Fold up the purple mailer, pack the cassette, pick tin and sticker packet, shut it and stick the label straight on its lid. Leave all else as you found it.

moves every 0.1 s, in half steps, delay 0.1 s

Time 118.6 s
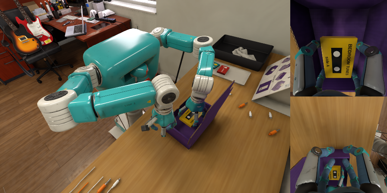C547 R510625323500600500502500600032t500477623i523500623m500523623r478500623e438574310 L551651352499600500600501499098t500556624i555500624m500445624r446500623e571597423

L498538501i480504499m496523499r526504498
L499524502i480504499m496523499r526504498
L499514502t499489501i480504500m496523499r526504498
L498504501t499489501i480504500m496523499r526504498
Li480504499m496523499r526504498
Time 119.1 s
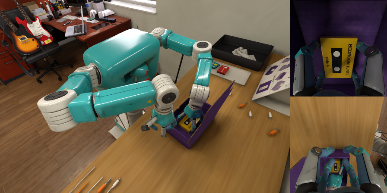C547 R510625323500600500502500600032t500477623i523500623m500523623r478500623e438574310 L551662353500600500600500500098t500556624i555500624m500445624r446500623e571603422

Lt499489500i480504499m496523499r526504498
Lt499489500i480504499m496523499r526504498
Lt499491500i485503500m497517500r520503499
Lt500497501i495501501m499506501r507501501
Lt500501500i501500500m500499500r499500500
Lt500502500i502500500m500498500r498500500
Lt500503500i503500500m500497500r497500500
Lt500504500i504500500m500496500r496500500
Lt500504500
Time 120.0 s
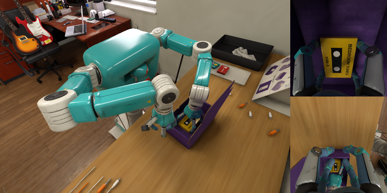C547 R510625323500600500502500600032t500477623i523500623m500523623r478500623e438574310 L551663353500600500600500500104t500559624i558500624m500442624r443500623e571603422

Lt500503500
Lt500501500m500501500
Lm500501500
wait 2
L499496502
L499494502
L500490500
L498474499m500499500r498500500
